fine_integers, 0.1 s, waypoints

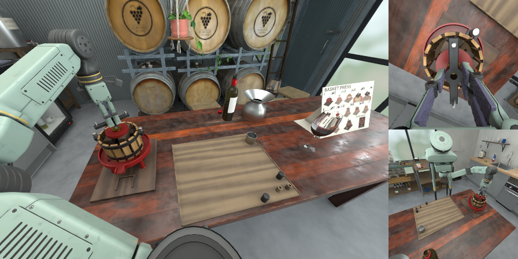R 657 323 258, 0 -1 -100, -73 -69 1, 30. Base. Head 0 40. Camera 241 0 553, 77 0 -64, 0 -100 0
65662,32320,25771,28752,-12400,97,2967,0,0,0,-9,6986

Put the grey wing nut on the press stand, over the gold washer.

65617,32163,25423,28808,-12475,59,1907,-9,8,3,-89,6959
